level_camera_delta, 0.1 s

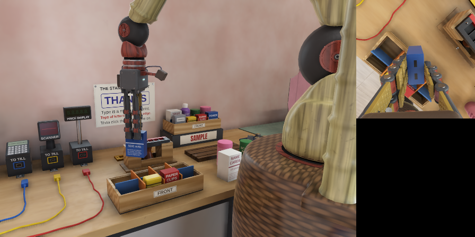R -123 203 730, -1 100 2, 22 -1 98, 29. Camera 1179, 0 22 98, 100 -1 0

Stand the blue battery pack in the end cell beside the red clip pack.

R550499492500472499496
